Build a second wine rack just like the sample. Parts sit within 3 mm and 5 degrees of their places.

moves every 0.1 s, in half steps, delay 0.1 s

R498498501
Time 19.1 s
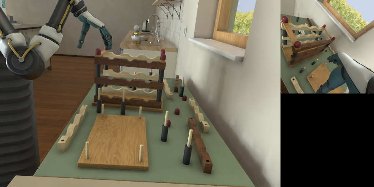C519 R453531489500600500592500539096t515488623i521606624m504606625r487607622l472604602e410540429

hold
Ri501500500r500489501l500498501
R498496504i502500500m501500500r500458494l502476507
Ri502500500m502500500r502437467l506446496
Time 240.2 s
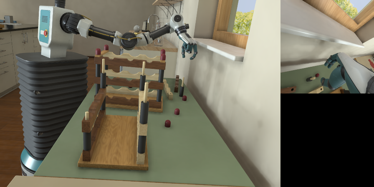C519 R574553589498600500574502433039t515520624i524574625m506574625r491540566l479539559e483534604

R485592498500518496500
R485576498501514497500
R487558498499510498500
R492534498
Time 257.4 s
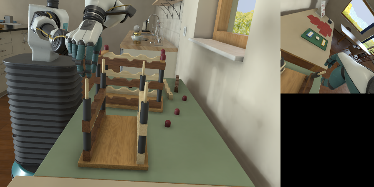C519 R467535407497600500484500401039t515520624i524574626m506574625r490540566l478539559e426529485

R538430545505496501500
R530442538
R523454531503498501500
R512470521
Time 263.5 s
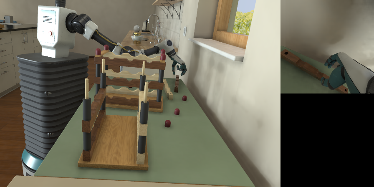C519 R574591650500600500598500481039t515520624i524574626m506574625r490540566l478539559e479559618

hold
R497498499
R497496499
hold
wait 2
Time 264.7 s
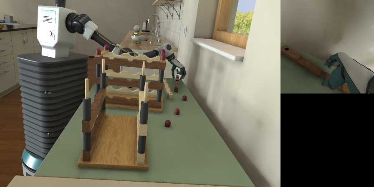C519 R574599650500600500598500482039t515520624i524574626m506574625r490540566l478539559e477561617

R497536499500500500500
R497522499
R497512499
hold
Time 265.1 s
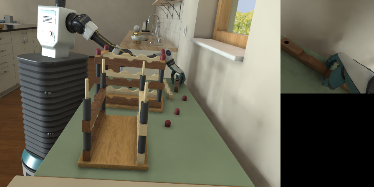C519 R574607649500600500598500482039t515520624i524574626m506574625r490540566l478539559e476563619

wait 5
R497494499
hold
hold
hold
Rt500505500i500495500m500495500
hold
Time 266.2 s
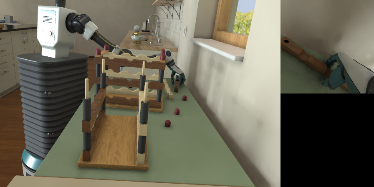C519 R574608649500600500598500482038t515520624i524573626m506573625r490540566l478539559e475563619

Rt500505500i500494500m500495500
Rt500504500i500494500m500495500
Rt500504500i500494500m500495500
Rt500504500i500494500m500495500
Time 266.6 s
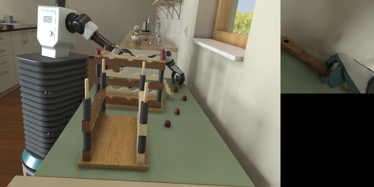C519 R574608649500600500598500482025t515526624i524565626m506566625r490540566l478539559e475563619

Rt500504500i500499500m500495500
Rt500503499i500497499m500499499
Rt500510497i499495498m500497498r500500498l501500499
Rt501516495i499492497m500494497r500500497l501500497
Rt501517495i499491497m500493497
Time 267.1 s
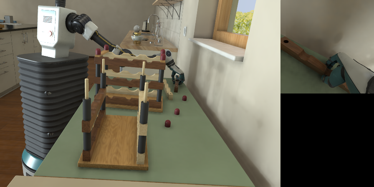C519 R574608649500600500598500482020t515528624i524563625m506563625r490540565l479539559e475563619

Rm500492497r500500497l501500497
Rr500500497
Rr500500497l500501498
Rr500500497l500500498
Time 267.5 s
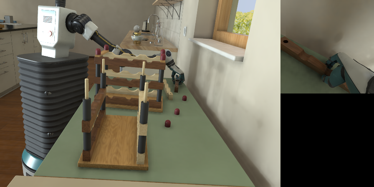C519 R574608649500600500598500482019t515529624i524563625m507563625r490540561l479539555e475564619

Rr500498498l500500498
hold
hold
hold
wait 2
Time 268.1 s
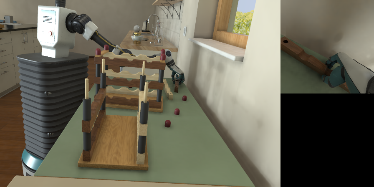C519 R574608649500600500598500482019t515529624i524563625m507563625r491538559l479539553e475564619

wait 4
R497472499
R498448501500498500500
R501416509498496501500
R502396515497492502500
R502384522498488504500
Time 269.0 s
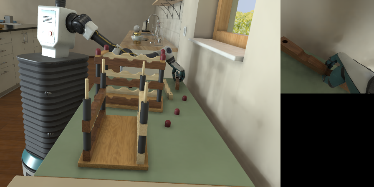C519 R574601650500600499599500483019t515529624i524562625m507563625r491538559l479539553e477561619

R500380523498486504500
R497380523498484504500
R495380524497482502500
R493380523498480504500
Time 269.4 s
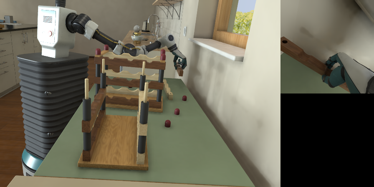C519 R575579654498600497600502492019t515529624i524562625m507563625r491538559l479539553e481554624

R492380521499478503500
R491378517499478503500
R492380514500478500500
R491378512500478500500
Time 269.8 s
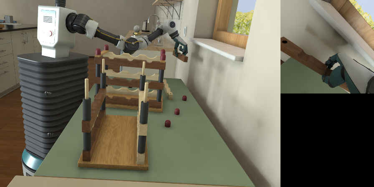C519 R574557658496600496600504506019t515529624i524562625m507563625r491538559l479539553e485543631

R491378508502476499500
R489378504503474501500
R489380502503474501500
R488388500502476499500
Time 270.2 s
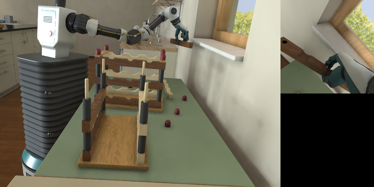C519 R573534660497600496598504521019t515529624i524562625m507563625r491538559l479539553e487529638

R487402498503480498500
R487422498503484498500
R489440497502488499500
R492466498
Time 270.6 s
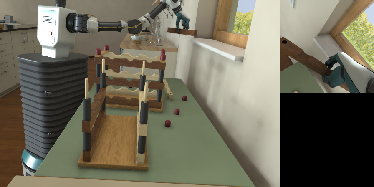C519 R572515661498600497594503535019t515529624i524562625m507563625r491538559l479539553e487513643

R493484500
hold
hold
hold
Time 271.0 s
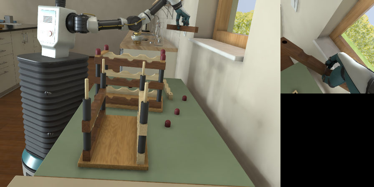C519 R571512661498600497593503538019t515529624i524562625m507563625r491538559l479539553e487508644

hold
hold
R495496499
hold
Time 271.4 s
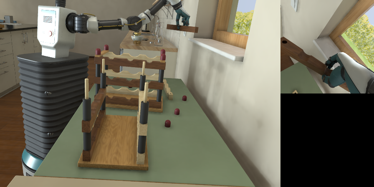C519 R571512661498600497593503538019t515529624i524562625m507563625r491538559l479539553e487509644

R493496497
hold
R495496499
hold
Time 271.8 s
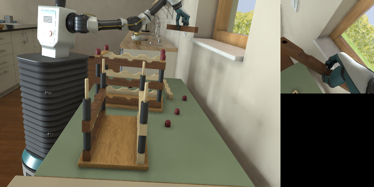C519 R571512660498600497593503538019t515529624i524562625m507563625r491538559l479539553e487509644

R495496499500498500500 B500500498
B498500492
B497499482
B495498472
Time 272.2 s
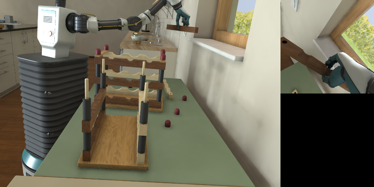C519 R571512659497600497593503538019t515529624i524562625m507563625r491538559l479539553e487509642

B493498462
R496496498 B491498454
B490498446
B489497439
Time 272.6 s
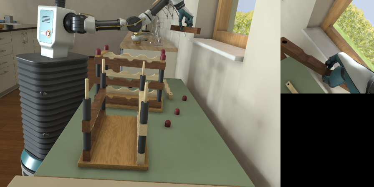C519 R572512633497600497596503528019t515529624i524562625m507563625r491538559l479539553e487509626

B487497432
B486497427
B486497423
B486497421
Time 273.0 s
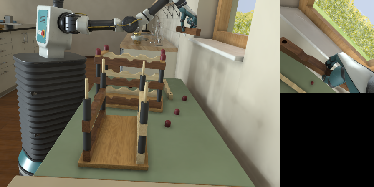C519 R567512587497600498600503508019t515529624i524562625m507563625r491538559l479539553e481509597

B485497418
B484497417
B484497417
B485497419
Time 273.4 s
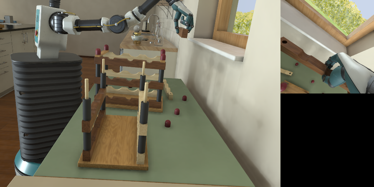C519 R548512534496600499599503484019t515529624i524562625m507563625r491538559l479539553e468509564

B486497422
B487497426
B487497432
B488497437
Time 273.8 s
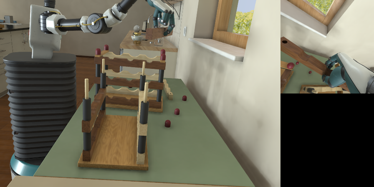C519 R518512488496600500592503462019t515529624i524562625m507563625r491538559l479539553e447509536

B490498444
B492498452
B493498461
B494498469
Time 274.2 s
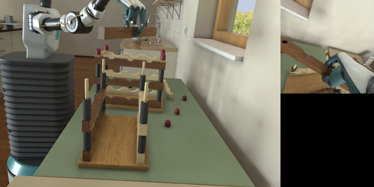C519 R490512459497600501585503447019t515529624i524562625m507563625r491538559l479539553e428509519

B496499479
B498500489
hold
hold
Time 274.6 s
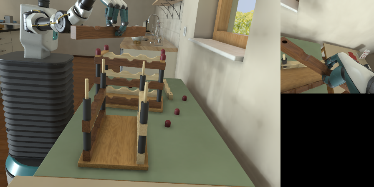C519 R478512449497600501581503441019t515529624i524562625m507563625r491538559l479539553e420509513

hold
hold
hold
hold
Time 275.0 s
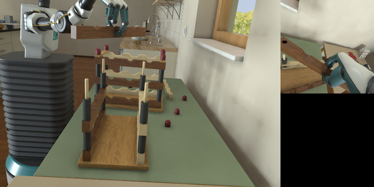C519 R478512450496600501581503441019t515529624i524562625m507563625r491538559l479539553e420509513

hold
hold
R491504501500492500500
R486514497500484500500
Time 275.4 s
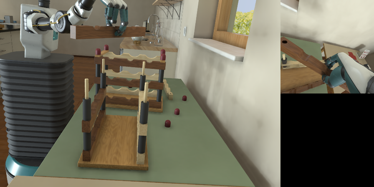C519 R478512450496600501581503441019t515529624i524562625m507563625r491538559l479539553e420509513

R479524492501474497500
R473528490501468497500
R469530491501464497500
R468530493501462497500
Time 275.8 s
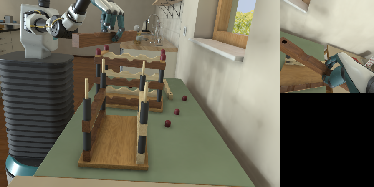C519 R474518447497600500590503457019t515529624i524562625m507563625r491538559l479539553e416514508

R466530494501460497500
R465530495501462497500
R466528497501464497500
R468526498501468497500
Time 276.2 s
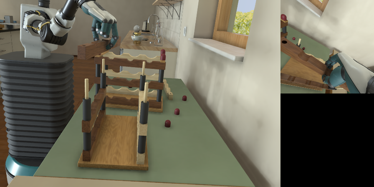C519 R469524446498600500598501481019t515529624i524562625m507563625r491538559l479539553e407520501

R474522499501472497500
R478518502501478497500
R483512503499486498500
R489506504500492500500
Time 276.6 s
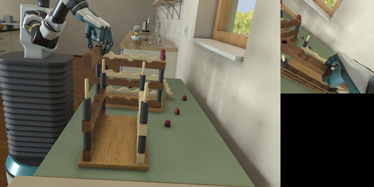C519 R465529445500600500600500499019t515529624i524562625m507563625r491538559l479539553e400523496

hold
hold
hold
hold
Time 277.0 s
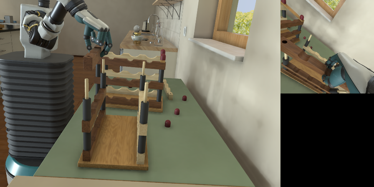C519 R464530445500600500600500501019t515529624i524562625m507563625r491538559l479539553e398523495

R495496503
hold
hold
R497508502499504498500
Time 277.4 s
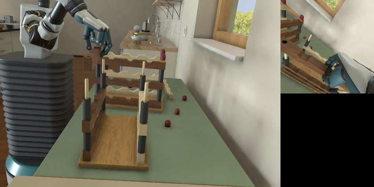C519 R464530445500600500600500501019t515529624i524562625m507563625r491538559l479539553e398523495

R495520503497506499500
R495528503497506499500
R495524503497504499500
R496518505
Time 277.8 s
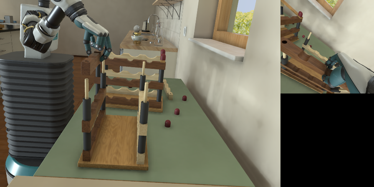C519 R464535445500600499600500498019t515529624i524562625m507563625r491538559l479539553e393527493

R496510505
R496508505
R496508505
R496508505
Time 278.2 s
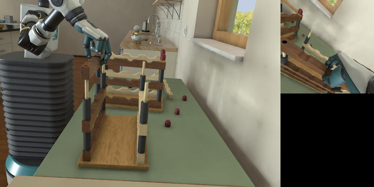C519 R464538445500600498600500497019t515529624i524562625m507563625r491538559l479539553e389529491

R498506504
hold
hold
R495496503
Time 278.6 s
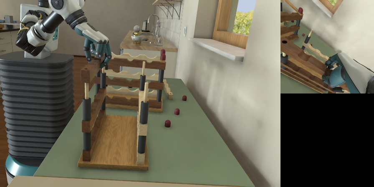C519 R464540445500600498600500497019t515529624i524562625m507563625r491538559l479539553e387529491

hold
hold
hold
R498504504
R498514504
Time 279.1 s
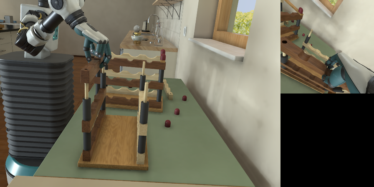C519 R464540445500600498600500497019t515529624i524562625m507563625r491538559l479539553e387529491

R496530505
R495538503501500497500
R495542503
R495536503
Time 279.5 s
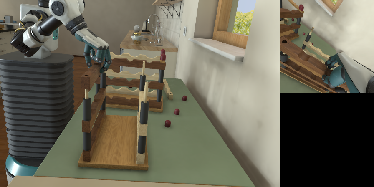C519 R464546445500600498600500497019t515529624i524562625m507563625r491538559l479539553e382530489

R498526504
R498514504
R498506504
R495502503
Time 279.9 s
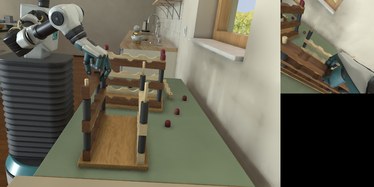C519 R464552445501600499600499497019t515529624i524562625m507563625r491538559l479539553e377530488

hold
R495496503
hold
hold
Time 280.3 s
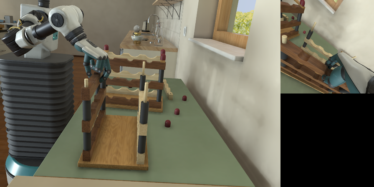C519 R464553445501600499600499497019t515529624i524562625m507563625r491538559l479539553e376530487

Rt501508498i499496499m500496499
Rt499500500i500499500m500499500
Rt500498500i500502500m500502500
Rt500496500i500504500m500504500
Rt500492500i500510500m500510500r500500502l500500502
Rt500494500r500501504
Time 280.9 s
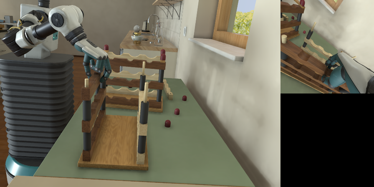C519 R464553445501600499600499497026t515525624i524566625m507567625r491538559l479539553e377530487

Ri499506500r500500503l500500504
Rr500501504
Rl500500503
Rr499502503
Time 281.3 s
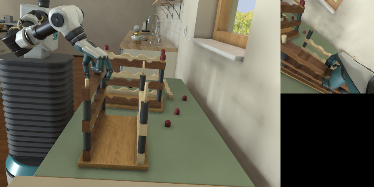C519 R464553445501600499600499497039t515520624i524574625m507574625r491539564l479539557e377530487

Rr500501501l500500502
Rr500501501
R496494505
R496490505
R497480502
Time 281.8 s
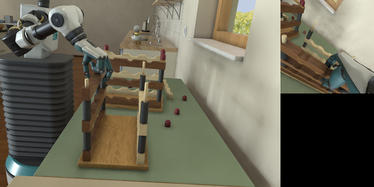C519 R464553445501600499600499497039t515520624i523574625m507574625r490540566l479539559e376530487

R497468502
R505454504500502500500
R515440505500504500500
R530434508502508499500
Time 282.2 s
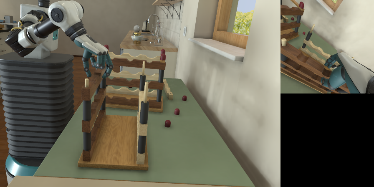C519 R464548445501600499600499497039t515520624i523574625m507574625r490540566l479539559e380530489

R544434511500510500500
R553434515501512502500
R554436517501512502500
R548440518501510502500
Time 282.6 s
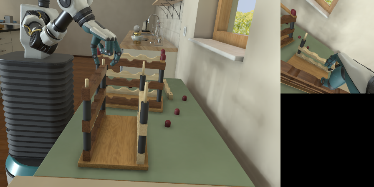C519 R472536446501600500600499491039t515520624i523574625m507574625r490540566l479539559e401527498

R535450516499508503500
R523460515499506503500
R511478510
hold
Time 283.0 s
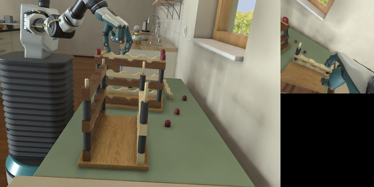C519 R480526448500600501599500485039t515520624i523574625m507574625r490540566l479539559e414513507

hold
hold
R496496505
B501502505
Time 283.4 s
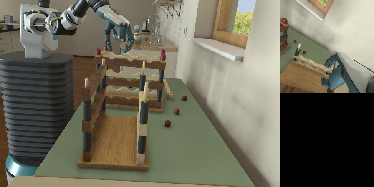C519 R481526448500600501599501484039t515520624i523574625m507574625r490540566l479539559e415511508

B503508516
B505515531
B507522546
B509528557
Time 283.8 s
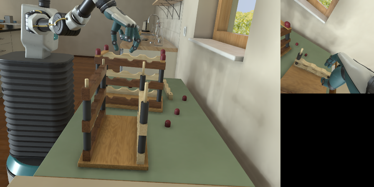C519 R489526457500600501599500489039t515520624i523574625m507574625r490540566l479539559e421511514

B510532565
B511535572
B511535574
B511534572
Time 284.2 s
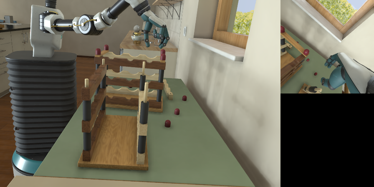C519 R520526502499600501600501508039t515520624i523574625m507574625r490540566l479539559e441511544

B510532568
B509529560
B507524549
B505517537
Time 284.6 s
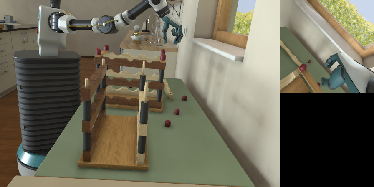C519 R542525553499600500596501528039t515520624i523574625m507574625r490540566l479539559e457511578

B503510523
hold
hold
hold
